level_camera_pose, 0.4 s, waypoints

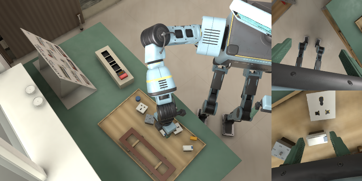R 85 1159 482, -1 100 0, 55 0 -84, 58. L 487 944 441, 0 100 0, -97 0 23, 110. Base. Camera 1204, -4 85 52, 100 4 0
R521790370499600500555500416058 L622736360500600500403500523110 B500500500

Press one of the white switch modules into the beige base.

R521791370499600500555500416058
